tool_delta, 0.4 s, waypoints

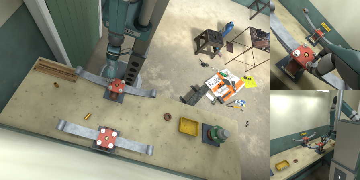R 12 722 355, 0 100 0, -18 0 -98, 10, tips 15 29 124, 15 65 126, 6 43 74. Base. Camera 866, 19 91 37, 98 -21 0

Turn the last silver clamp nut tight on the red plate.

R523485499500500493498t501501500i500499500m500500500 B500500500
